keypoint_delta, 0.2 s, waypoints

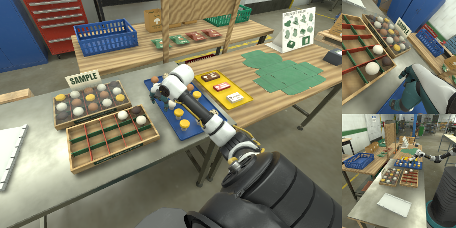R -46 538 556, 0 100 0, -76 0 66, 42, tips 15 8 124, 15 86 126, 7 44 74, -10 39 64, -22 41 57. Base. Head -43 46. Camera 1471, 1 73 68, 100 -1 0

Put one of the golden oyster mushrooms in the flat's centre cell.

R546500528489500499509499506t500500500m500500500r500501501l500500501 B500500500 E501500
